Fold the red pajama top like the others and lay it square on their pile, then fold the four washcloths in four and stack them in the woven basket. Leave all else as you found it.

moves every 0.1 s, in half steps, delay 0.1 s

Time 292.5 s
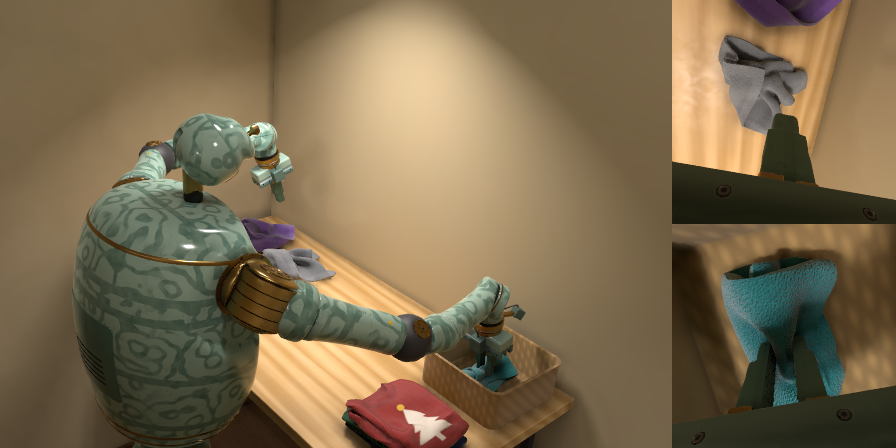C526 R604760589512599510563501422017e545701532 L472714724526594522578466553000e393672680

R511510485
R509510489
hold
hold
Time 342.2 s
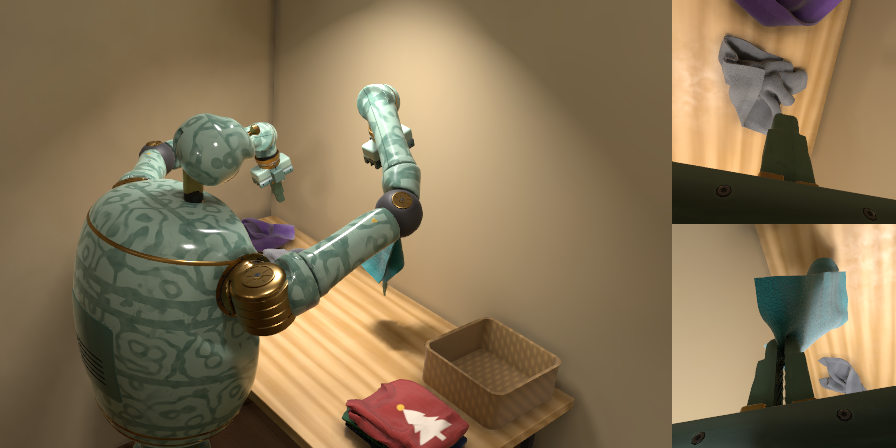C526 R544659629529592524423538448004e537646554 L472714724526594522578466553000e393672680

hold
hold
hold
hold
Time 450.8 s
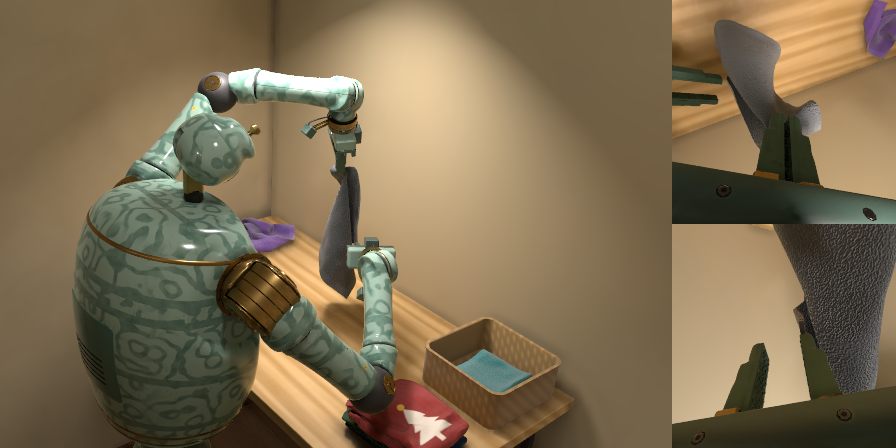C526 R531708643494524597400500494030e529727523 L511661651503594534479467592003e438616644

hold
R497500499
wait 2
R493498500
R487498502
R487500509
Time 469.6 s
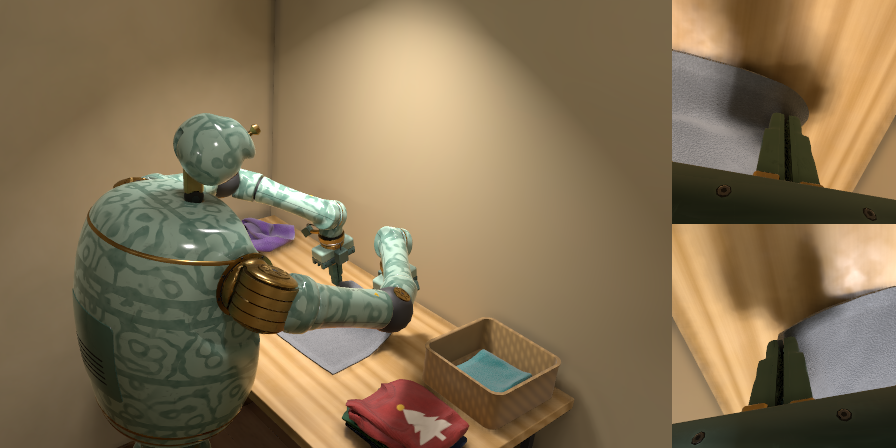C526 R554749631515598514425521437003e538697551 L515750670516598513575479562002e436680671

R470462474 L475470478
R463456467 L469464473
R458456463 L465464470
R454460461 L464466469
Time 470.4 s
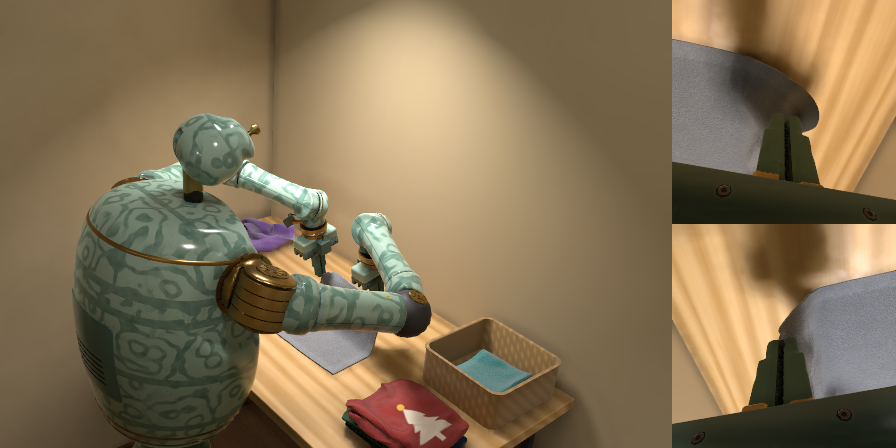C526 R539734618517598515425522438003e546693540 L502739660516598514575479562002e426671676

R470498474502500496500 L476498480503500498500
R473500478502500496500 L478500481504500495500
R476500480502500496500 L480500482504500495500
R478502481503500498500 L482502484502500496500
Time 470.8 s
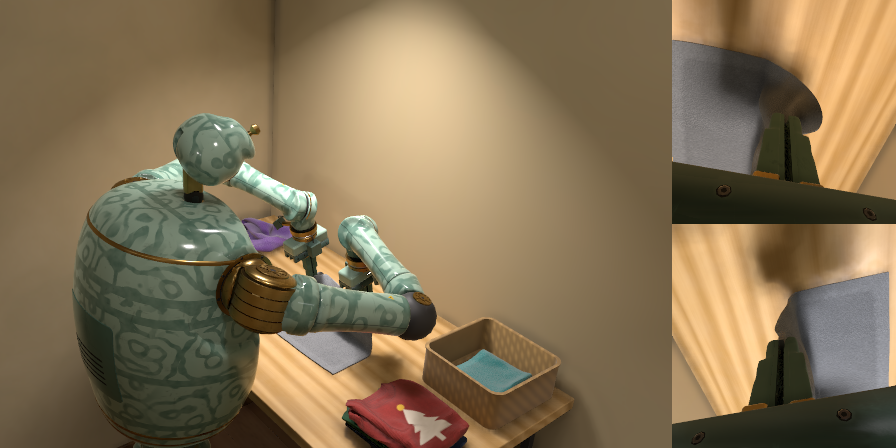C526 R532734613519597516425525438003e547692537 L497738655519597516575476562002e423671677

R478502481503500498500 L484502487503500498500
R480502482502498496500 L485502489503500498500
R485502486 L488502489502500496500
R488504489502500499500 L489504491
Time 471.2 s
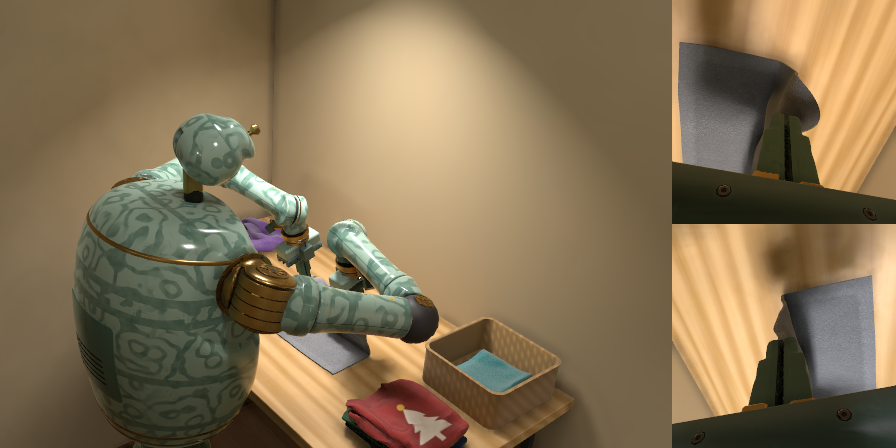C526 R528734609522596518426528439003e548692534 L493739652521596518574472562002e421671677

R491502494
L498500497
hold
hold
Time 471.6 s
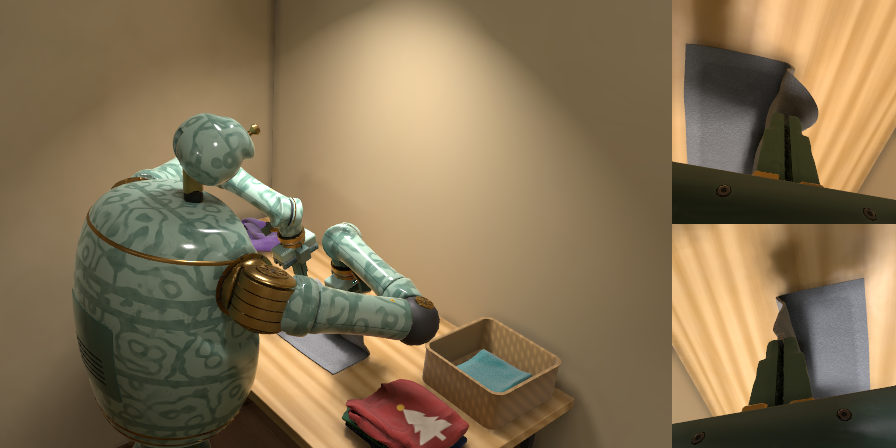C526 R526735608522596519426529439003e548693534 L492739651522596518573471562002e420671678

hold
hold
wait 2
L500498500502500499500
hold
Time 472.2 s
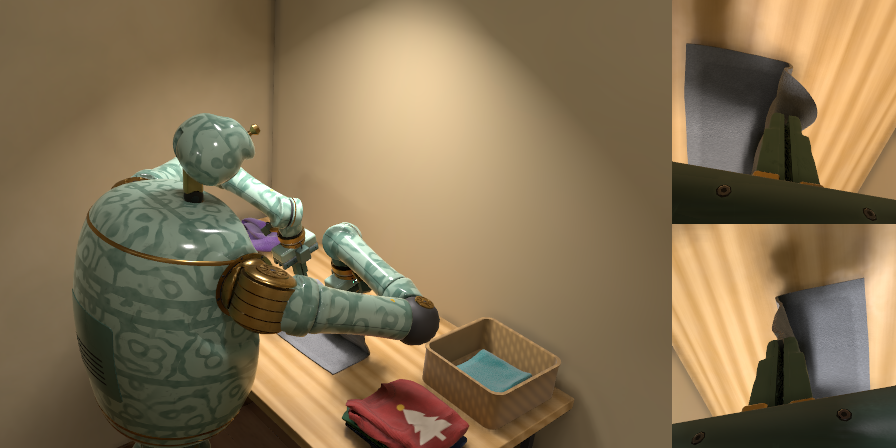C526 R526735608522596519426529439003e548693534 L492739651522596518573471562002e420671678

hold
hold
R495504493501500497500 L494506495
R489510488 L489512491502500499500
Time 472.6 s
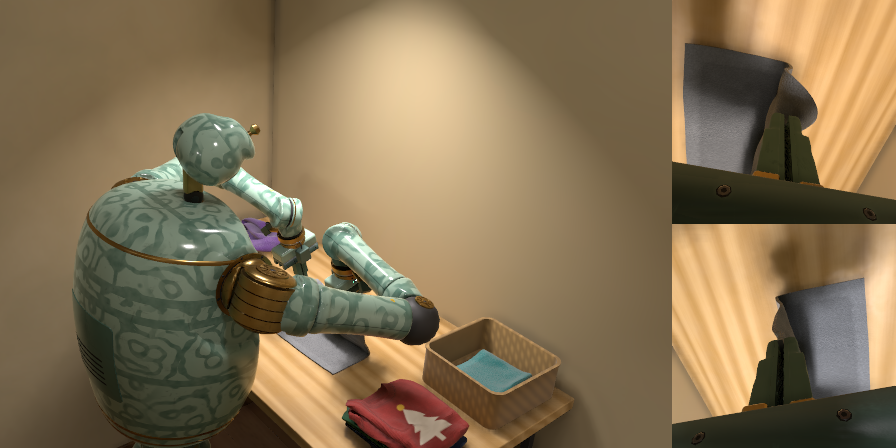C526 R526735608522596519426529439003e548693534 L492739651522596519573471561002e420671678

R484518484502498496500e496520491 L487516487502500496500
R482524481502498496500e497526488 L484520484504500495500
R481528479502498496500 L480526482504500495500
R481530479504498495500 L480528482504498495500e496514501
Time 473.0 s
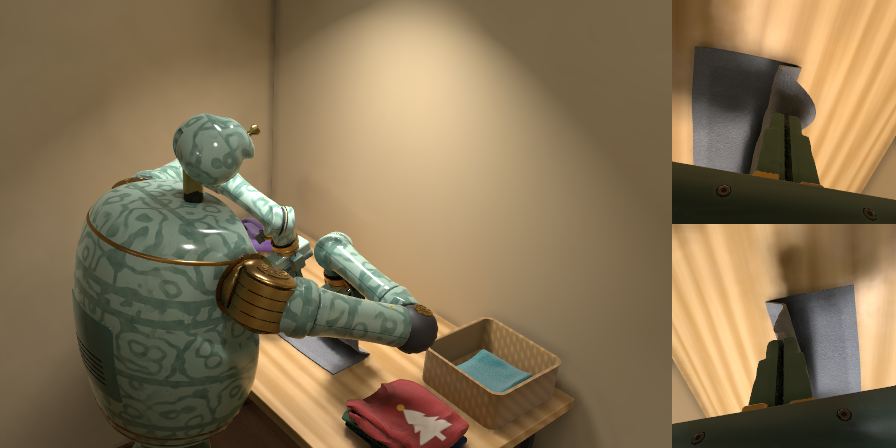C526 R523740604525595521428532439003e548696532 L489744648525595521572467561002e419674678

R481532479504500495500 L482528484504500495500
R481536479504500495500 L482528484504500495500
R482536484505500494500 L483528485504500495500
R483536485505500494500 L484528487505500494500
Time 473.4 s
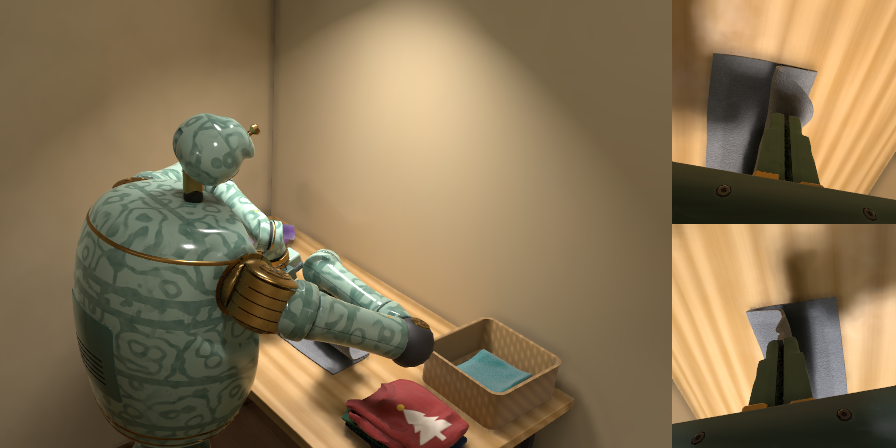C526 R519747600529593524430537439003e546702529 L484751644528593524571463560002e418678678

R485538486504500495500 L485528489505500494500
R488540486504500495500 L487528487504500495500
R490536490504500495500 L490526490504500495500
R492532491 L493524493
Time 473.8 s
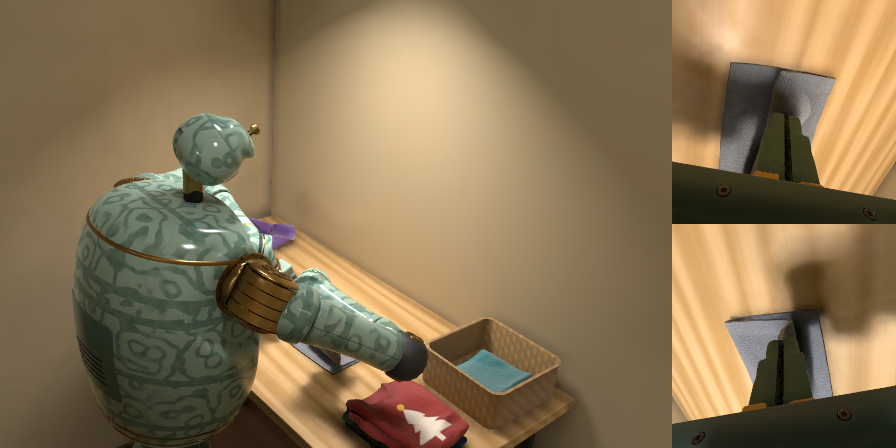C526 R516756597532591526431542441003e543708526 L482757642532591527569458559002e417683677

R494528495503500498500 L492520496503500498500
R498520497 L496514498
R498510497 L499506498
R499502498
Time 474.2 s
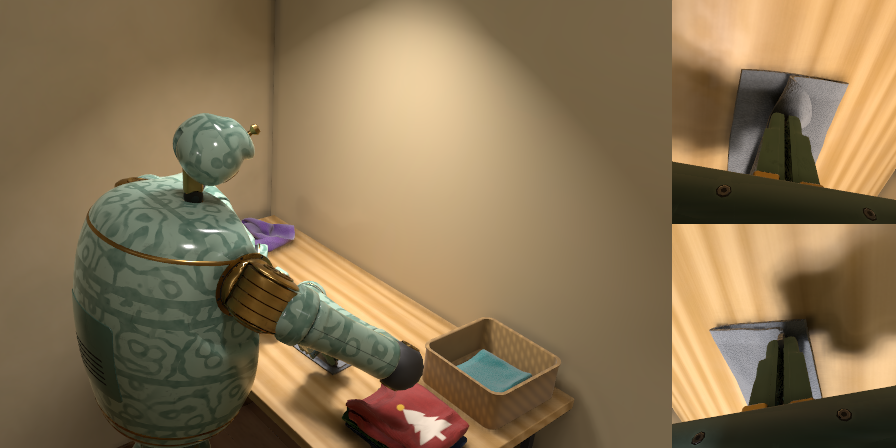C526 R515762596534590528432544441003e542712524 L481761641533590529568456558002e417687676

hold
hold
hold
L499500498
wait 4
R501492502 L501494502
R505482504 L503488505
R506476505498500501500 L506482505498500501500
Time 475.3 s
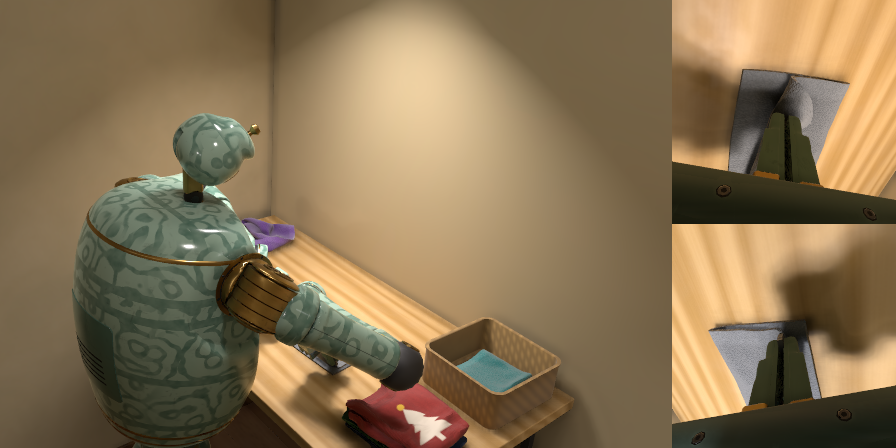C526 R515761596534590528432544441003e542712524 L481761641533590529568456558002e417687676

R509472506 L508480504497500502500
R511468509497500502500 L508480509497500502500
R514466510 L511478512497500502500
R516464513497500502500 L515476511497500502500
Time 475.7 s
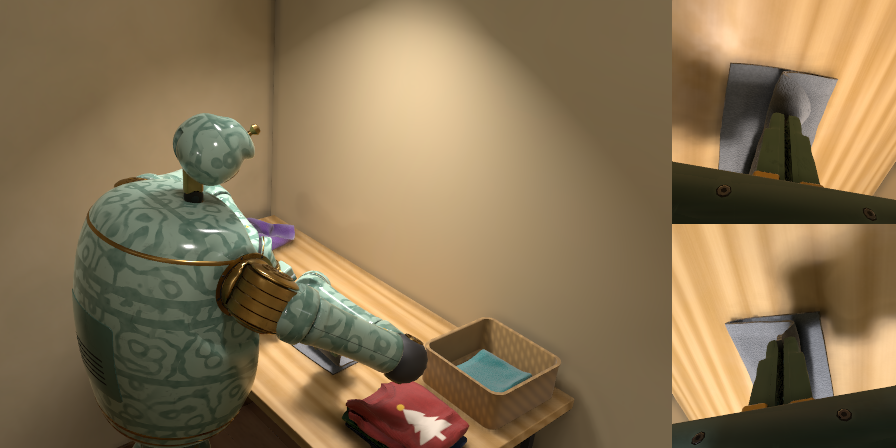C526 R517755598532591527431542441003e544708526 L482757643532591527569458559002e417684677

R520464515498500504500 L518476512498500504500
R524466520498500504500 L518478516498500504500
R526468524497498502500 L524478520497500502500
R533470531497500502500 L530482526497500502500
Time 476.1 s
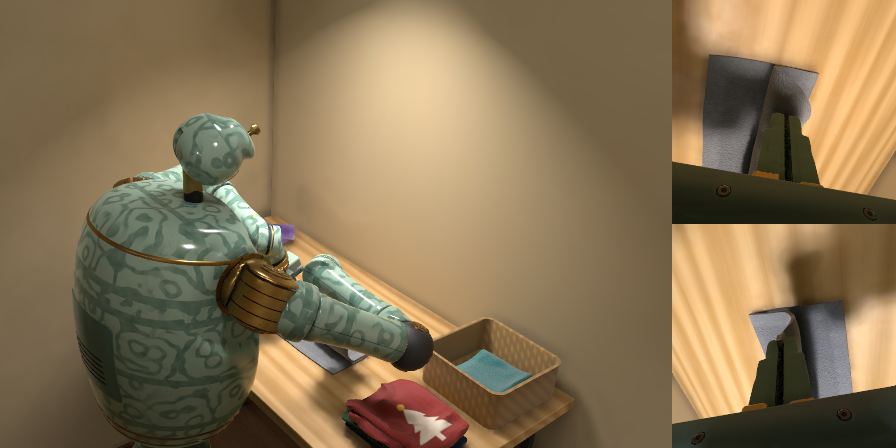C526 R521748601530592525430539440003e546702528 L486752646530592525570461560002e418680678

R541474535498500504500 L535484530498500504500
R546476539498500504500 L540486533498500504500
R549476539498500504500 L541486535497500502500
R545480537 L537488533497500502500
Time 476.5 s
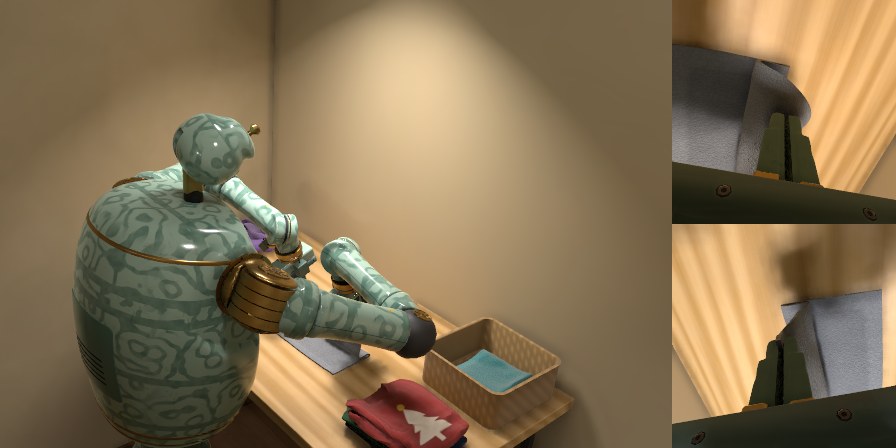C526 R530741609527594522429535439003e547698531 L494748652527594522571465561002e420677677

R538482535498500501500 L531490527498500504500
R525490522498500501500 L521494517
L509498506
R487504487502500499500e499512491 L490504492501500497500e495496503
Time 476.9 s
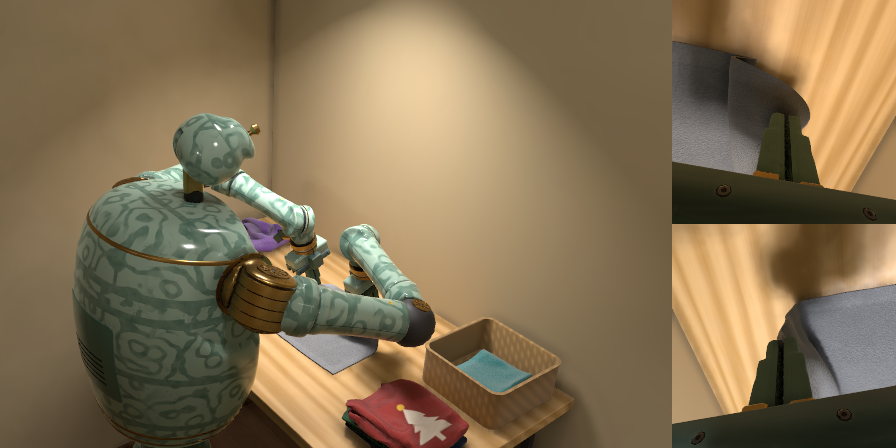C526 R538738616525595520428532438003e547695535 L501746658525595520572468562002e424676676

R468512471502500496500 L474508479502500496500
R458518463502500496500 L465512470503500498500
R453522459502500496500 L463516467503500498500
R455526463503500498500 L466520472502500496500
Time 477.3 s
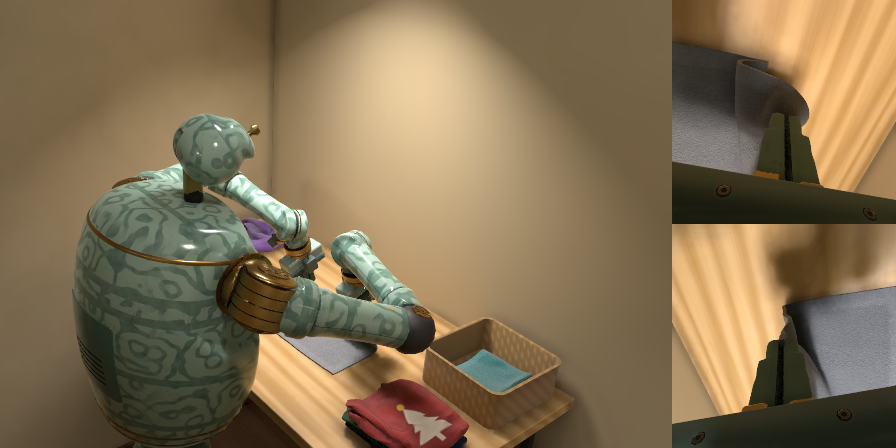C526 R533740611527594522429535439003e547698532 L497748654527594522571465561002e422676677

R463528467503500498500 L473518478504500495500
R468532471502500496500 L476518480
R470536474502500496500 L478522481503500498500
R473536478502500496500 L480522485504500495500
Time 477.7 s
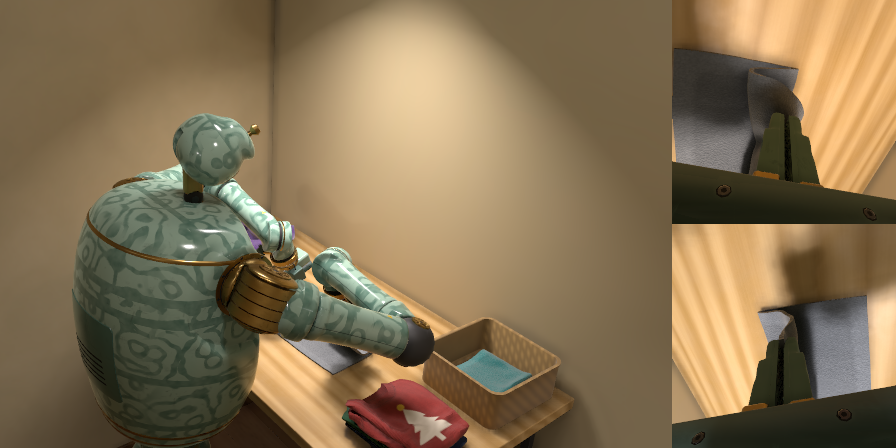C526 R524747604530592524430538440003e546702528 L490753649529593524570462561002e419679677

R476534480502498496500 L483520485504500495500
R479532483503500498500 L487518487502500496500
R483530485503500498500 L489516488502500496500
R488526489 L490514492
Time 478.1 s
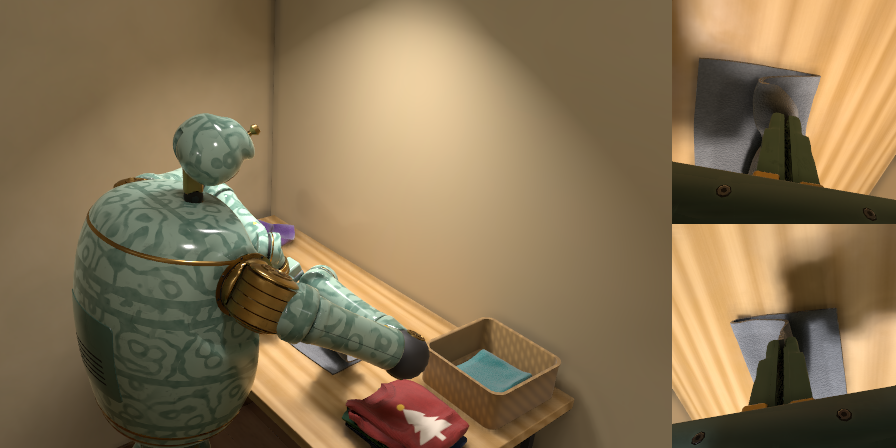C526 R519755600532591526431541441003e544708526 L486757646532591526569458560002e418683677

R489524491503500498500 L490514492502500499500
R493520493 L494512495502502499500
R494516495501500497500 L495508496
R496508498 L496504498502500499500
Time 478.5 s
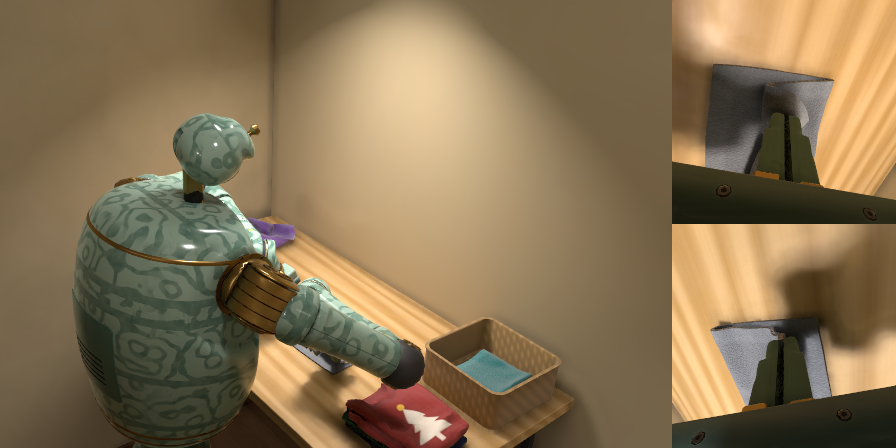C526 R517761598533590528432544441003e542712524 L485761644534590527568457559002e417686677

R499502498
hold
hold
hold
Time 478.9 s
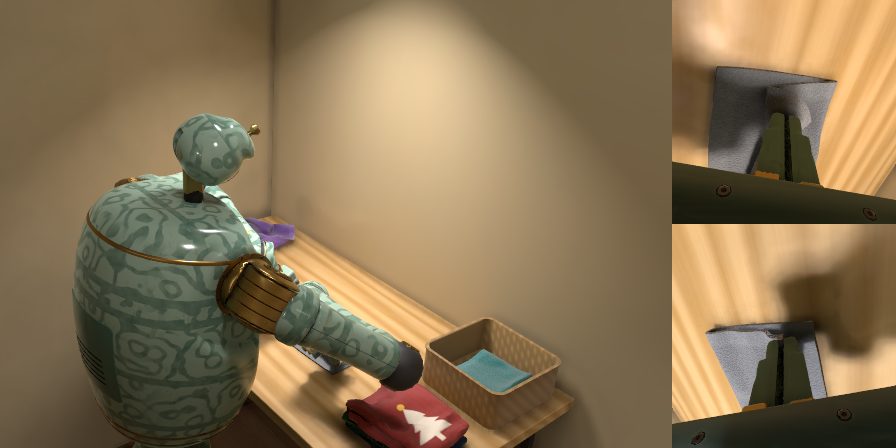C526 R516762597534590528432544441003e541712524 L484761644534590528568456559002e417687676

hold
R498496501 L496492498502500496500
R498494501 L492484496505500494500
R497494499 L489480495507500493500
R497492499 L491480494507500493500
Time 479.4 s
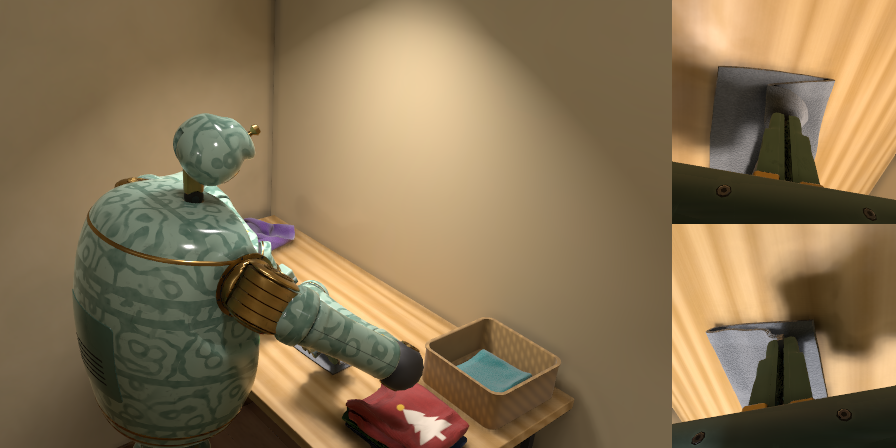C526 R516762597534590528432544441003e542712524 L483760644536589529567453558002e416687677

R498492501501500502500 L492480496507498493500
R498494501 L493482497505498494500
L496490498
hold
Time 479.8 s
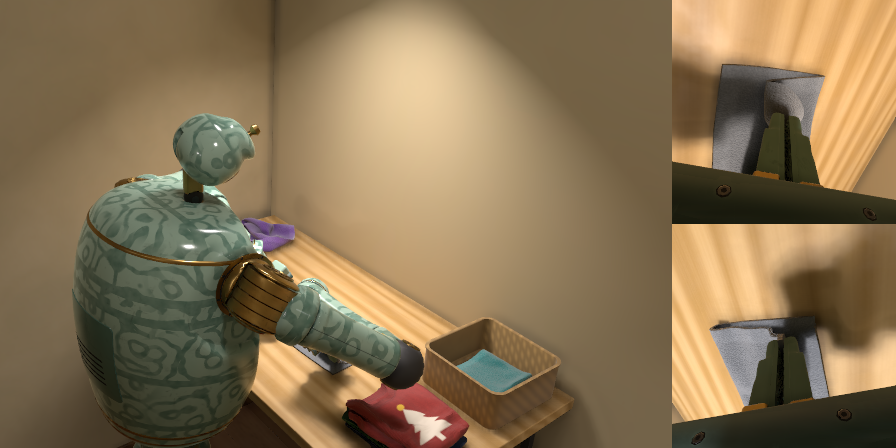C526 R516760598533590528432544441003e542712524 L482755643540585534564447556002e415687677

hold
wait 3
R499498498500500500527 L499500498500500500528
hold
hold
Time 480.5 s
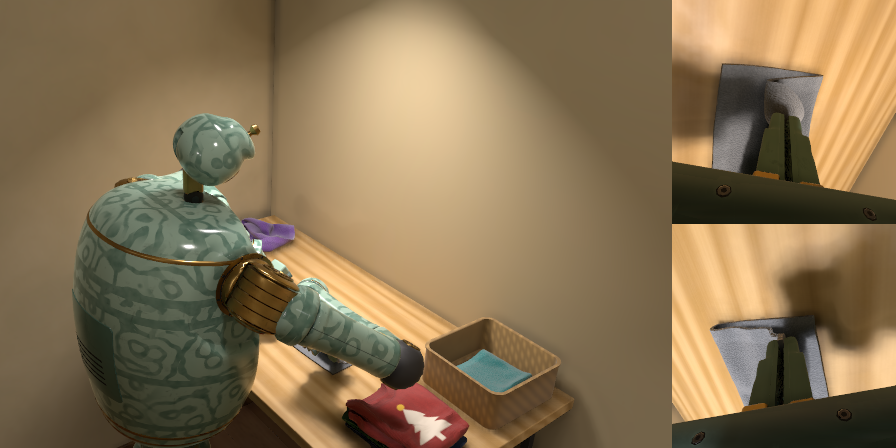C526 R516760597533590528432544441013e542712524 L482755643541585534564447556010e415687677

R500500500
hold
L500498500
hold
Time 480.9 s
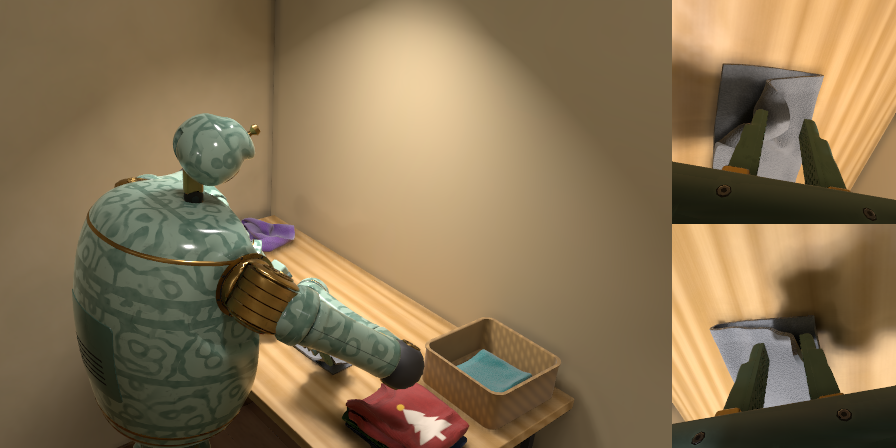C526 R516760597533590528432544441030e542712524 L482755643541585534564447556030e415687677

hold
hold
R497496499 L497496499
R496492498 L496494498
R498490497498500501500 L495490496498500501500
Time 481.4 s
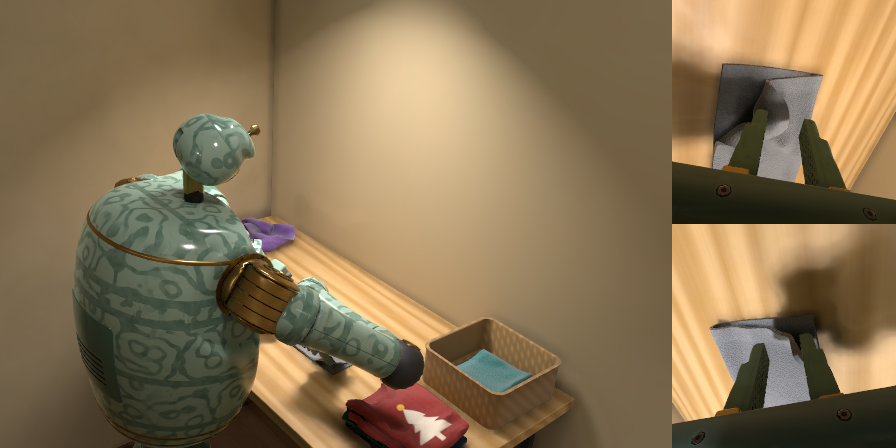C526 R515760597533590528432544441030e542712524 L481755643541585534564447556030e415686677

R498488497 L494488495
R495486496498500501500 L492486496499500503500
R495484496498500501500 L492486496498500504500
R495482496498500501500 L492484496497500502500
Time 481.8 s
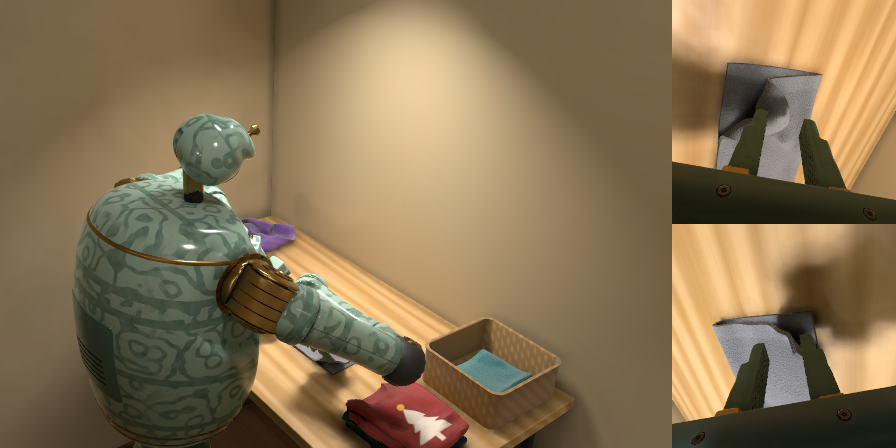C526 R515757597532591527431542441030e542710525 L480752642539586533565449556030e415685677

R495482496497500502500 L492482496497502502500
R495480496497500502500 L493480497498502504500e501474504
R498480497498502504500 L493478500496500505500e499474503
R499480498499510506500 L494478502495498506500
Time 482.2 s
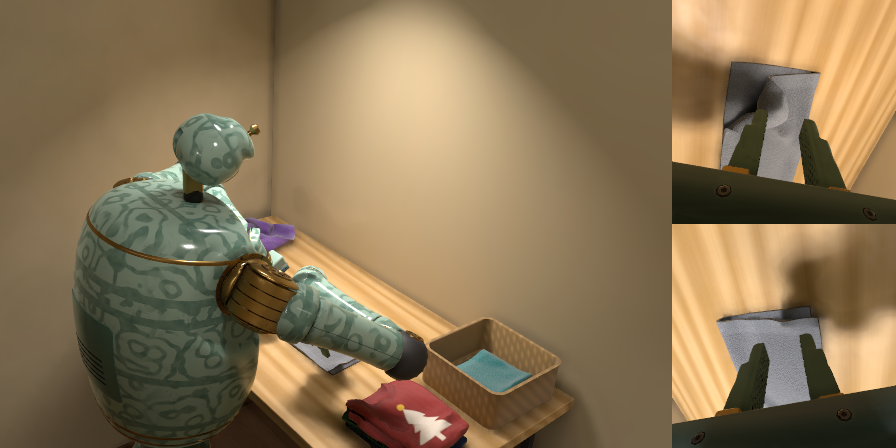C526 R514753596531592525431540440030e544708526 L478748641537588530567452557030e414681678

R497480499498518508500 L493478505495498506500
R495478503498524511500 L494478509493498507500
R495478506499526513500 L494478509493498507500
R493478507501524512500 L493478512493496507500
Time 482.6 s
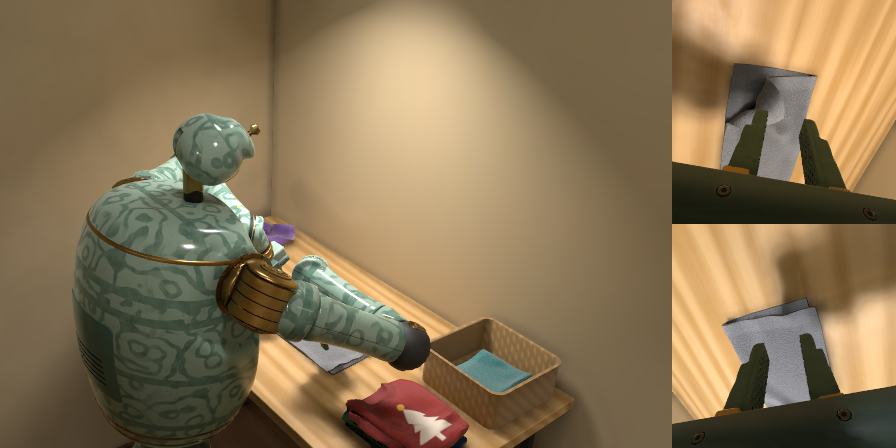C526 R513748596527594521420534451030e545704529 L477743643532591526568458560030e412676679

R492478510500524510500e500486522 L493478514493496507500
R491480511498524511500 L494478516493498507500
R492482513498524511500 L492478517493498507500
R490484514499524513500 L492480517493498507500
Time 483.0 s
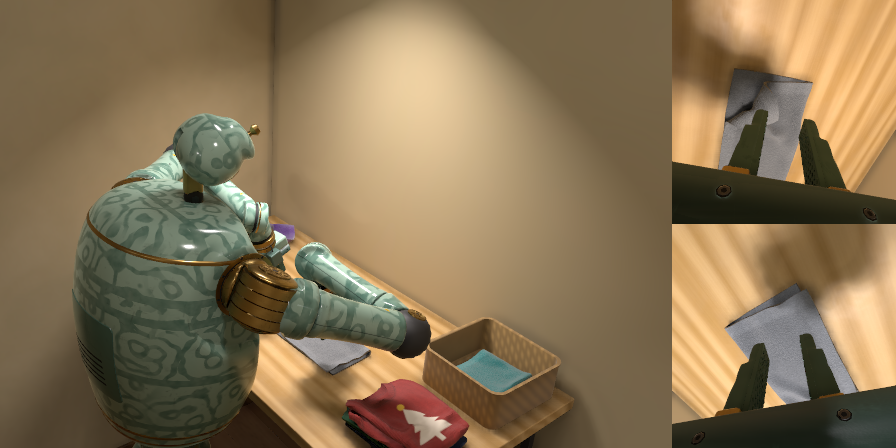C526 R511744599522596516409526467030e545700534 L476738646527594522569466564030e408672680

R487484513501526512500 L494482519493496507500
R487488513500526510500 L494484519493496507500
R487492513498524511500 L492482517495498506500
R487496513500526510500 L492484517495498506500
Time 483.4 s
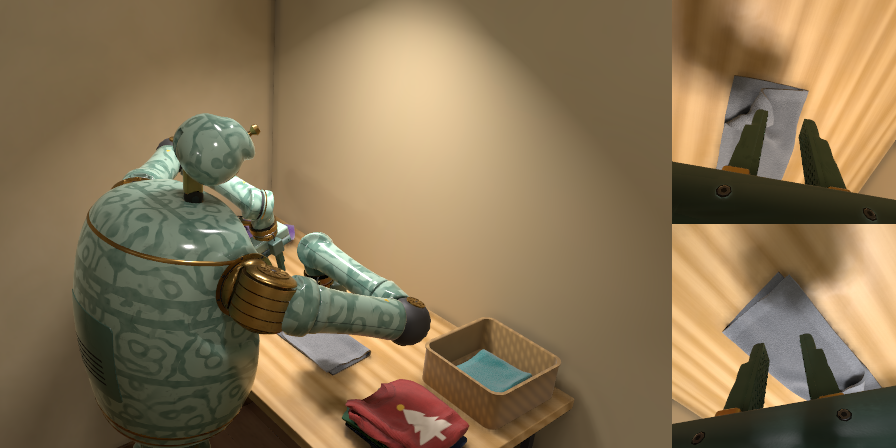C526 R509741602516598512403518486030e545696539 L474735650521596517569473567030e404669680

R487498513500530507500 L492486517495496506500
R487498513498532508500 L494486519496496505500
R486498515498534508500e492496520 L494486519496498505500
R484500516499534506500e489496522 L494488519496498505500
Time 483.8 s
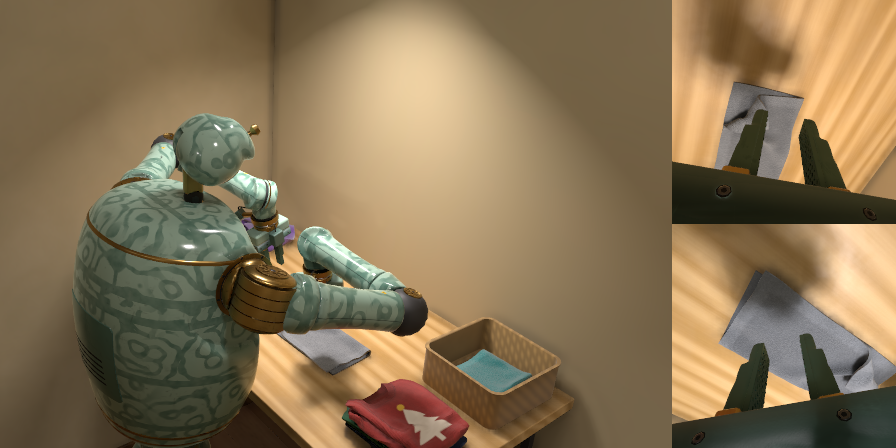C526 R506740605512599508401511509030e544694543 L473731654517598514568479570030e401666680

R484500516499534506500e490492524 L494488519495496503500
R484498518497536507500e490490524 L495488521495496503500
R484500518497536507500 L495488521496496505500
R484500518499534506500 L495490521498496504500
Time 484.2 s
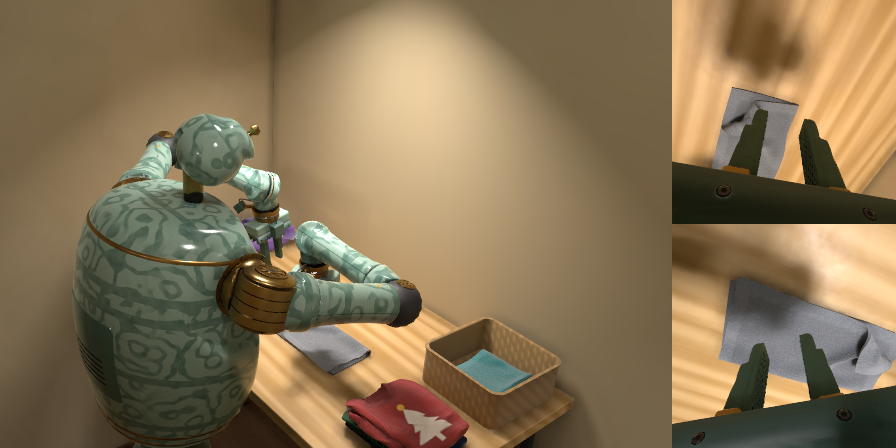C526 R502741609509600504407507536030e541692548 L472729659513599510567483572030e398665680

R481500518499532506500 L495492521498498504500
R481498518499530506500 L496492519498498504500
R484498518499528506500 L495492518497496502500
R487500516499524506500 L496494515497496502500
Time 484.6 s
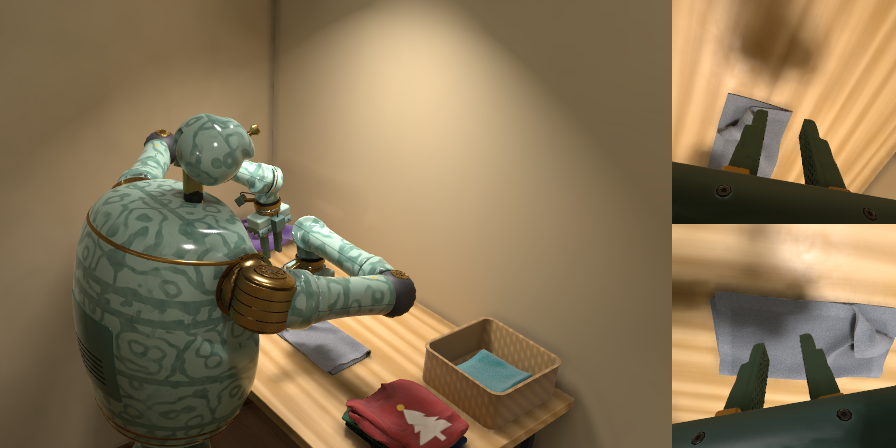C526 R498741614505600501418503557030e539690554 L471727663510599508566487574030e397664680

R486500515501522504500 L497494514498498504500
R486498512499520503500 L497496514498498504500
R488498511499516503500 L496496512
R490498510499514503500e493506507 L497498509498500501500
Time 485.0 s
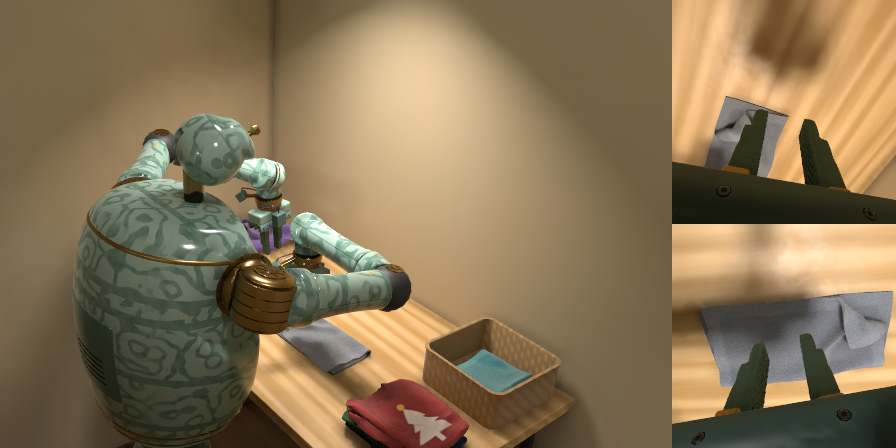C526 R496741617502600500429501570030e537688557 L470726666508600506565490575030e396664680

R491498508499512503500 L497498507498500501500
R495500503499508503500 L498498504
R498500501
hold
